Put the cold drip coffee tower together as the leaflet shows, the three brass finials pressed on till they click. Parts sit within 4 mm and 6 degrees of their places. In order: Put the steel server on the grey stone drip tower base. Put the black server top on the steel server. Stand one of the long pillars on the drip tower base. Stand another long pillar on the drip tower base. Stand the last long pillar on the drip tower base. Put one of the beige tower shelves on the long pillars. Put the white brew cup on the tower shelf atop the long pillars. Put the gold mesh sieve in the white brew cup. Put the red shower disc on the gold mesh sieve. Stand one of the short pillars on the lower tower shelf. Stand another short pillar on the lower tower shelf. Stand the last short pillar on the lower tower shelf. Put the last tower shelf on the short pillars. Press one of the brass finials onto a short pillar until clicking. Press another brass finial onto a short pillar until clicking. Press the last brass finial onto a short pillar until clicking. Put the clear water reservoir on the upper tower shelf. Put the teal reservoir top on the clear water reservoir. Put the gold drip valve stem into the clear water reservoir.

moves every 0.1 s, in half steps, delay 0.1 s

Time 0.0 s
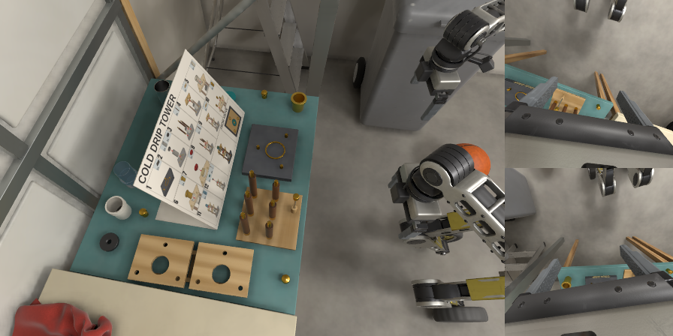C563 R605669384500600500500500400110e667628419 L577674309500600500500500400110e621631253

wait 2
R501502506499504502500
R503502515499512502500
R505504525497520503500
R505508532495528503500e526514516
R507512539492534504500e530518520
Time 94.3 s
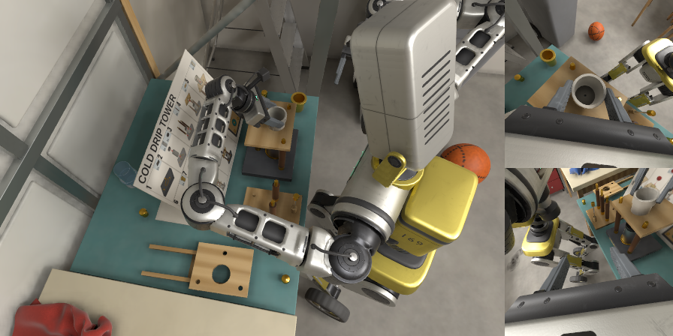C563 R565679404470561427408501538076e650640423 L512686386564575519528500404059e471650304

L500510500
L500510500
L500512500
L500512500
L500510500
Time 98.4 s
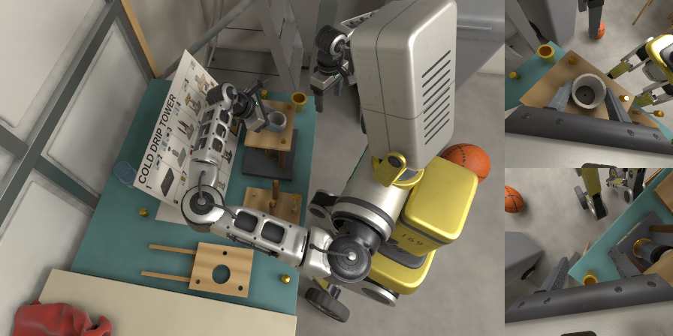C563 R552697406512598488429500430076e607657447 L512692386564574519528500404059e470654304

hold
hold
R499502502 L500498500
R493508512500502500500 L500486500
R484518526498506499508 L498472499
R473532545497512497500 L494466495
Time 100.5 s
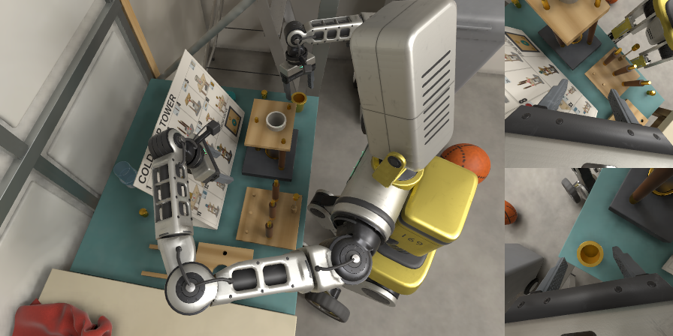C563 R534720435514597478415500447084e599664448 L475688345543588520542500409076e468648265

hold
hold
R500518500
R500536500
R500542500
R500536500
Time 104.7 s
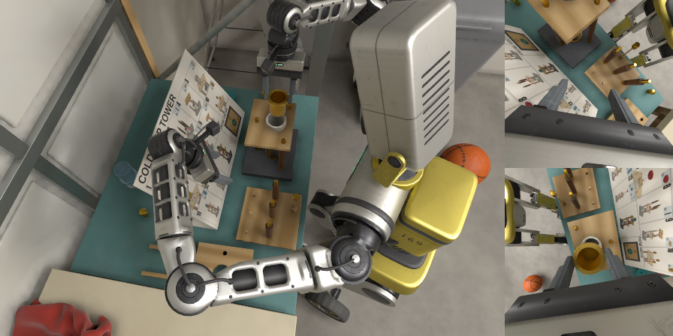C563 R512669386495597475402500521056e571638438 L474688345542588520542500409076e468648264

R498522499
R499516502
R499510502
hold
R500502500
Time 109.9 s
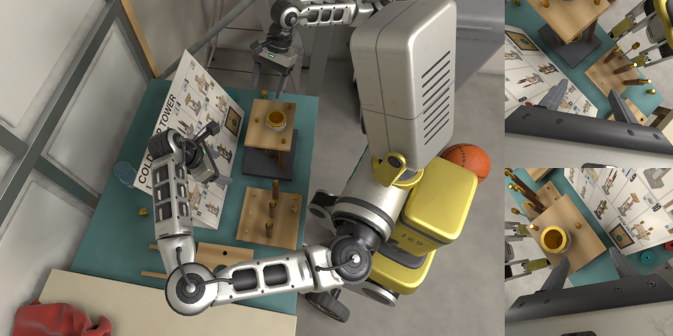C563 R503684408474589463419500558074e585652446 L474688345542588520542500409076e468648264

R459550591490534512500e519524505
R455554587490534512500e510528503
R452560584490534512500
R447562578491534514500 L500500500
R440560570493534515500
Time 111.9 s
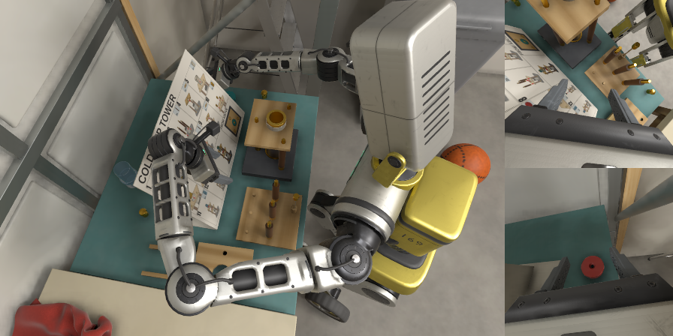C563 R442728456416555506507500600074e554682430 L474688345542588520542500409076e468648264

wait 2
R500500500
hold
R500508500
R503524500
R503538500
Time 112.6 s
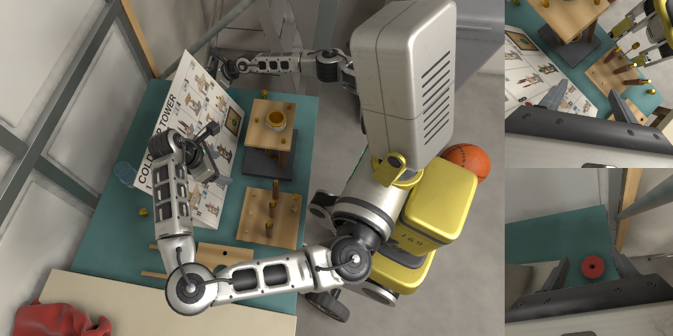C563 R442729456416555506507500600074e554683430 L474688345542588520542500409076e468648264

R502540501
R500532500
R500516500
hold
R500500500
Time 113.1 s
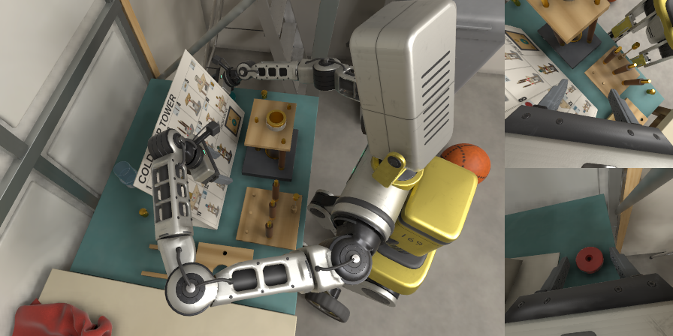C563 R442738456416555506507500600074e552688426 L474688345542588520542500409076e468648264

R500500500500500500460
R500500500500500500460
R500500500500500500460
R500500500500500500490
R500500500500500500490
R500500500500500500490
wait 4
R500488500
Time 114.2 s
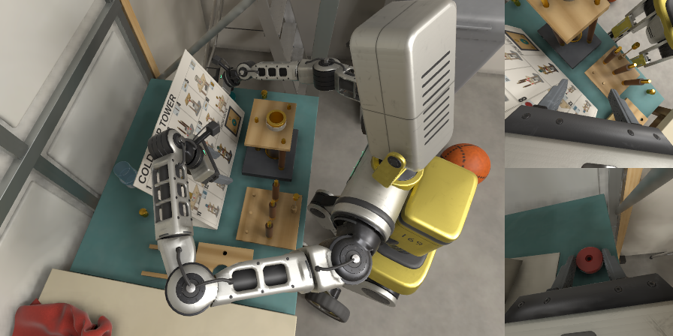C563 R442738456416555506507500600049e552688426 L474688345542588520542500409076e468648264

R500476500
R503470500500496500500
R505468497500488500500
R519456492500478500500
R534442487499472502500
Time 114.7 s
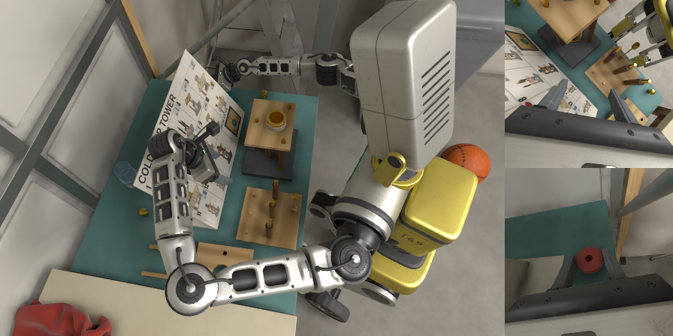C563 R443732455416555503503500600049e554685429 L474688345542588520542500409076e468648264

R554434485499466502500
R570434480500462500500
R586436477500460500500e577472545
R592440472500462500500e579474539
R593442465498462499500
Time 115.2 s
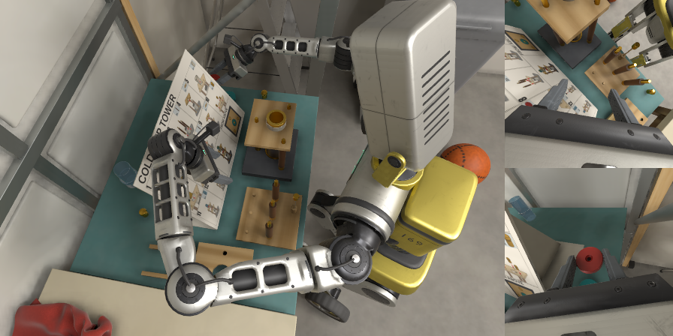C563 R458715451419554477472500596049e571679441 L474688345542588520542500409076e468648264

R589444457498460499500
R583442449500460500500
R578444440499460502500
R571444432497460500500
R568444426498460499500
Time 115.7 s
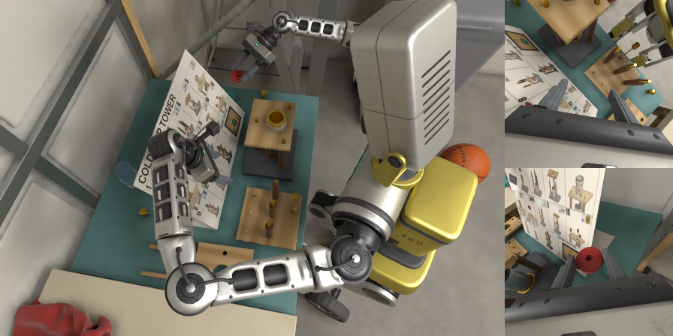C563 R482700438432554451441499581049e589674446 L474688345542588520542500409076e468648264

R563446420500460500500
R561446416500462500500
R555448413498462499500
R551450412498460499500
R543456409498460499500e484486500
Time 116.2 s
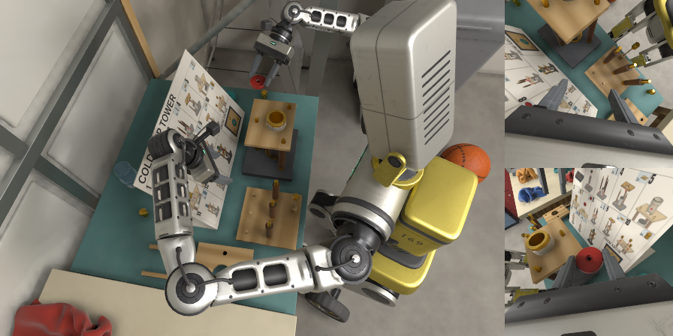C563 R499685417454555430416499555049e594670447 L474688345542588520542500409076e468648264

R539458408500462500500e477484499
R533464409500462500500e461488497
R525472412500462500500e455494495
R520486428498466499500
R516498449498470499500
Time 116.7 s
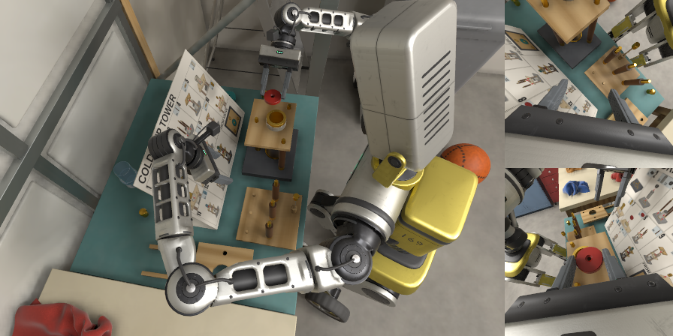C563 R509675392482555418402499521049e587667447 L474688345542588520542500409076e468648264

R510508472500478500500
R505514488500486500500
R503518497
R500520500
R500516500
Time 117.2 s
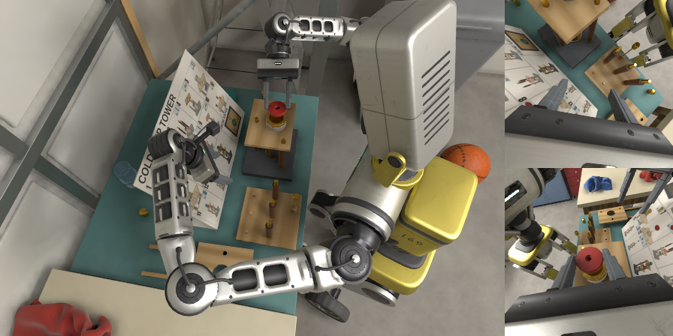C563 R511677385497555416400500503049e580669445 L474688345542588520542500409076e468648264

R500510500
R500506500
hold
hold
hold
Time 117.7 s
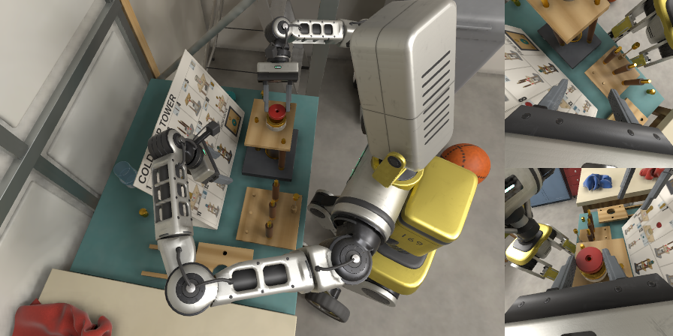C563 R511679385497555416400500504049e581670445 L474688345542588520542500409076e468648264

R500502500
R497506500
R497510500
R498512499
R500512500
R500512500
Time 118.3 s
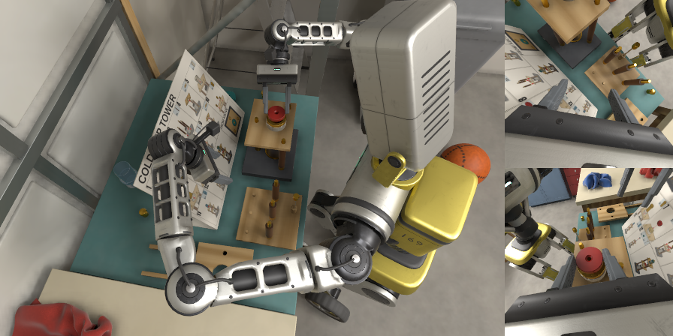C563 R511682385497555416400500504049e581671445 L474688345542588520542500409076e468648264

R500512500
R500510500
R500510500
R500510500
hold
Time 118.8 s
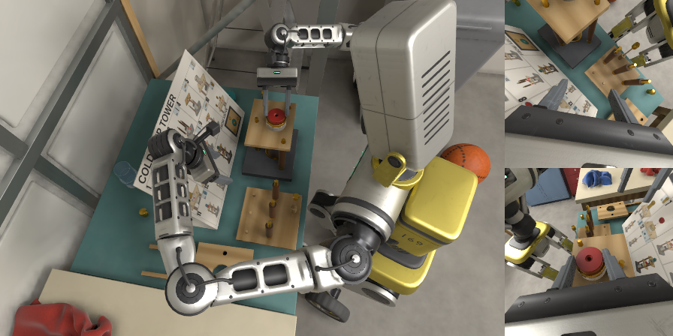C563 R511685385497555416400500504049e581672445 L474688345542588520542500409076e468648264

hold
R500502500500500500517
hold
hold
hold
R500496500
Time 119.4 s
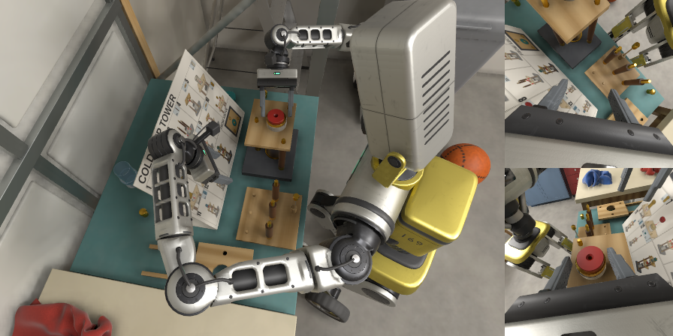C563 R511685385497555416400500504066e581673445 L474688345542588520542500409076e468648264

R500484500
R500474500
R500474500503496500500
R503478500507490501500
R505476497513484500500
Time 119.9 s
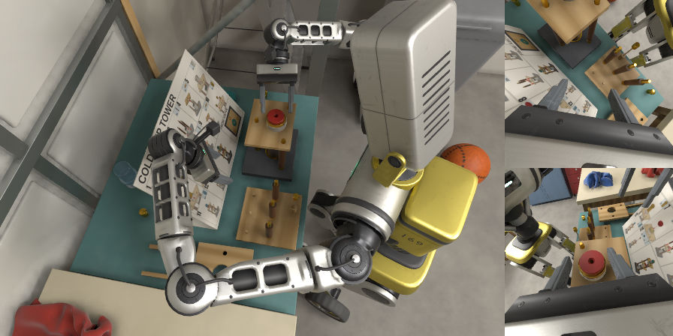C563 R511680385499556417400500502066e580671445 L474688345542588520542500409076e468648264

R505472494517478501500
R506474487522472502500
R506482479523470503500
R508492468525470505500e452464479
R509500458523470506500e458466479
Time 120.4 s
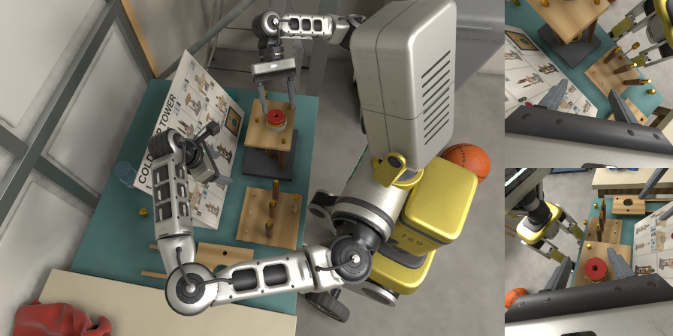C563 R513674381515570430402500478066e569663442 L474688345542588520542500409076e468648264

R507512447522470508500e452478474
R509524438522470508486e452486471
R510532428521470509500
R507538425520470511500
R503536433520470514500
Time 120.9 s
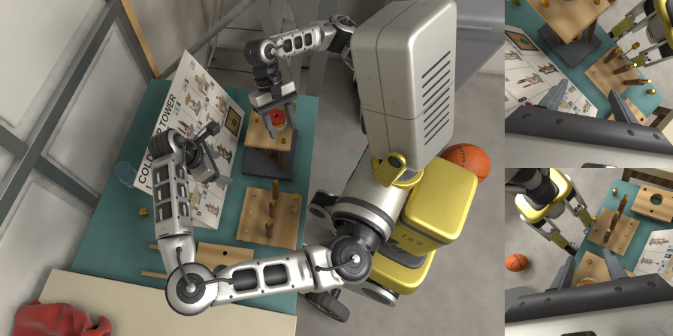C563 R515680364526584453413500451052e556657434 L474688345542589520542500409076e468648264

R503532443520472514500
R500524453519472515500
R495518465517470517500
R492512478516470518500
R490508487516472518500
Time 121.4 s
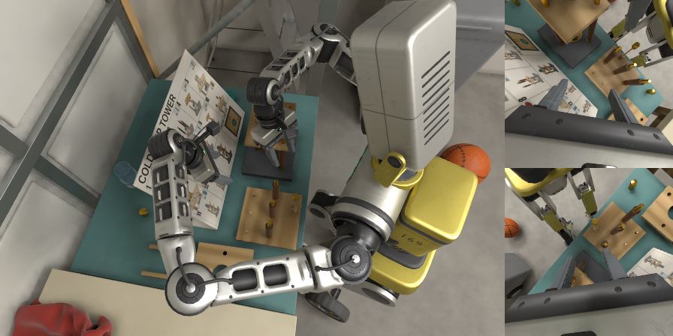C563 R515687351523594477430500428052e543654422 L474688345542588520542500409076e468648264

R489506491516472518500
R490510487515472520500
R491516480514472521500
R490520474511472522500
R492522475511472522500
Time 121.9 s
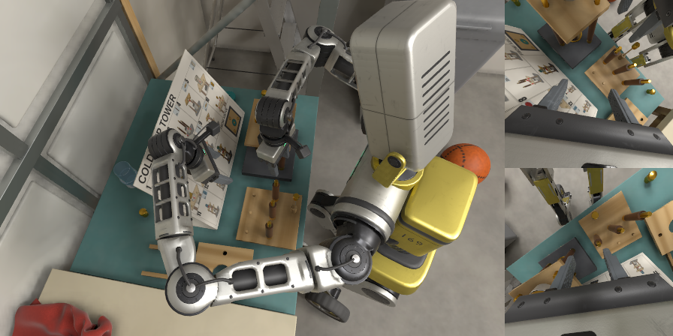C563 R512690347509599495452500412052e538649415 L474688345542588520542500409076e468648264

R494520482511472522500
R495516488509472523500
R494514492507472523500
R494512495505472522500
R493512496504474521500
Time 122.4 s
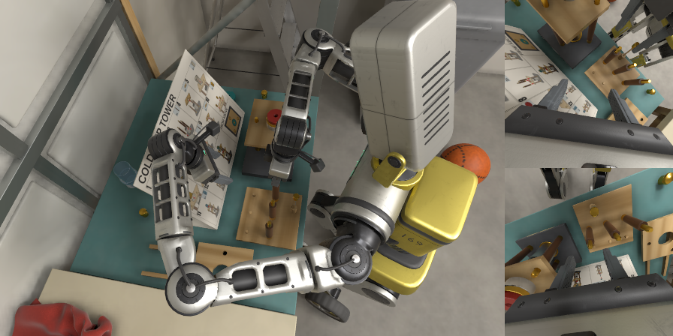C563 R511695343487599503477500403052e536648411 L474688345542588520542500409076e468648264

R496508499503478518500
R498506499501484514500
R498508499501490508500
R498510499
R498510499500498500500
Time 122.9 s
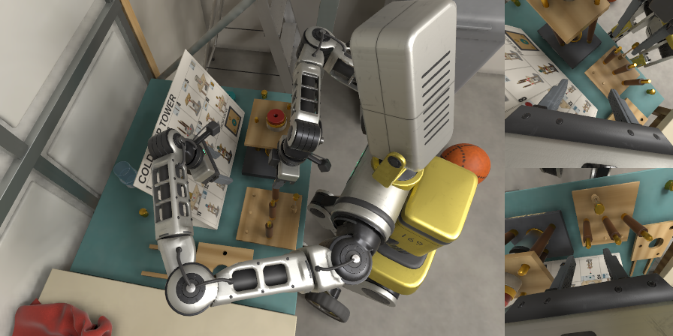C563 R510698342474597502493500400052e537649412 L474688345542588520542500409076e468648264

R500508500
hold
hold
hold
R500516500
R500532500
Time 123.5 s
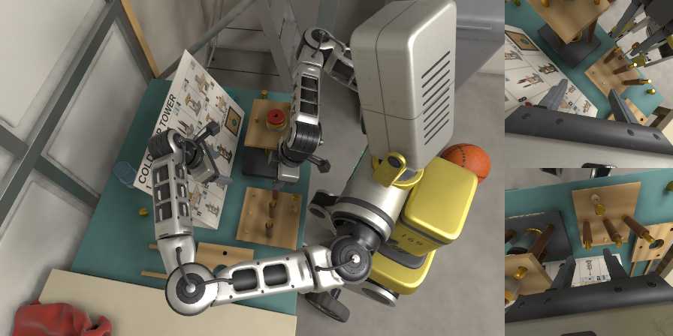C563 R510699342474597502493500400052e536649412 L474688345542588520542500409076e468648264

R500554500
R498568499499500502500
R498572499
R500566500
R501550498
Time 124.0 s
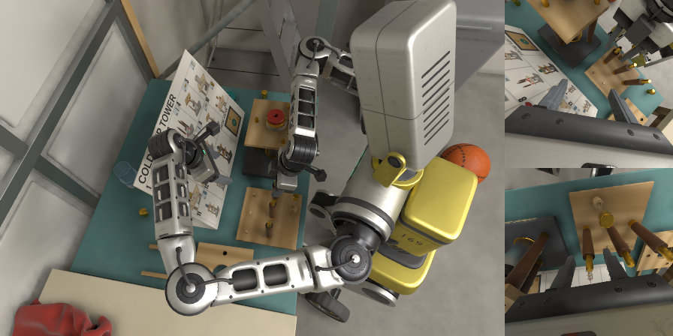C563 R509714342474597502493500400052e536657413 L474688345542588520542500409076e468648264

R501532498
R500516500
hold
hold
R500498500500500500460
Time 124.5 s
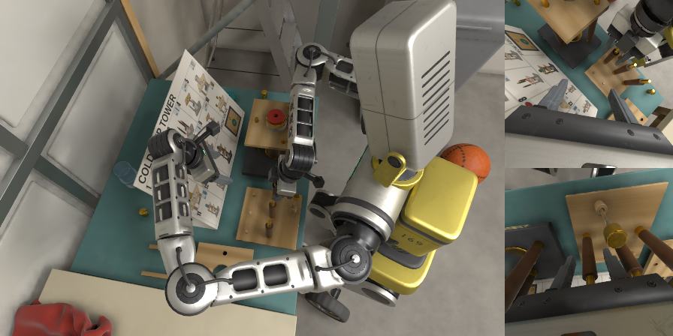C563 R509722342474596502493500400052e535662412 L474688345542588520542500409076e468648264

R500500500500500500460
R500500500500500500460
hold
hold
hold
R500484500
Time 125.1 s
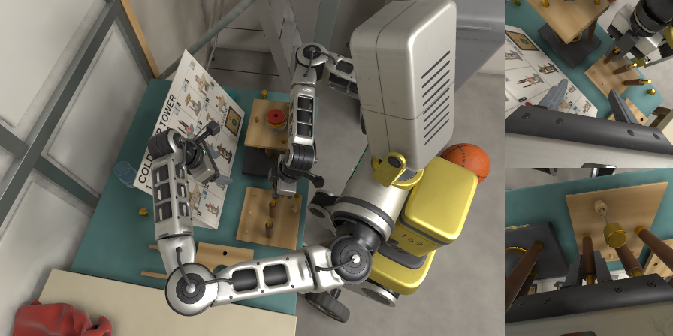C563 R509722342474596502493500400021e535661412 L474688345542588520542500409076e468648264

R500462500
R496436505
R491416508500498500500
R481404520500496500500
R472402531500494500500
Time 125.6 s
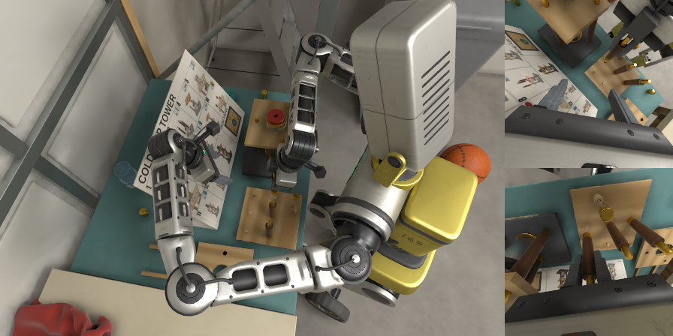C563 R508706344474596501494500400021e536654413 L474688345542588520542500409076e468648264

R469400534500492500500
R469400534500494500500
R472402537500496500500
R475406544500496500500
R479416560502496501500
